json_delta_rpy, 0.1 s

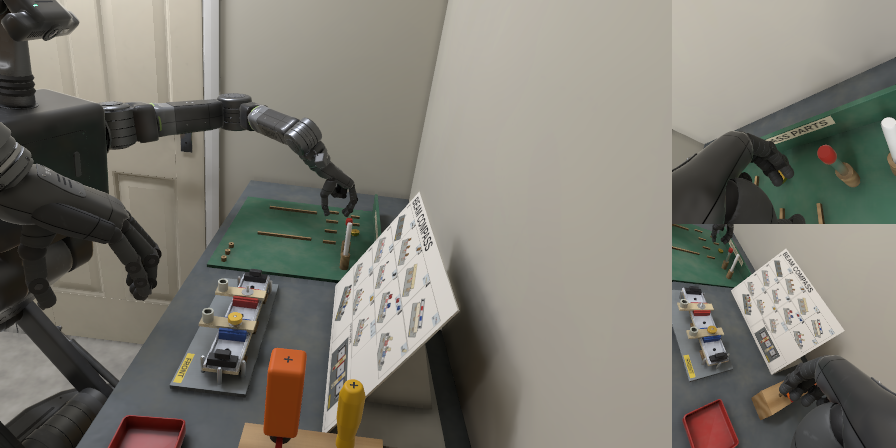R 518 -350 312, 0 0 -100, 64 77 0, 64, tips 14 7 124, 21 86 126, 4 87 126, -13 87 122, -27 89 109. L 559 409 111, 0 0 -100, -81 -59 0, 37, tips 15 -21 124, 24 -72 125, 6 -73 125, -10 -40 66, -21 -39 59. Base. Camera 846 -651 593, -23 87 -43, 94 31 11

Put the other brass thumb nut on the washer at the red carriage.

{"left": {"position": {"x": 9.6, "y": 20.8, "z": -1.9}, "rotation": {"roll": 0.0, "pitch": -0.2, "yaw": 1.9}}}
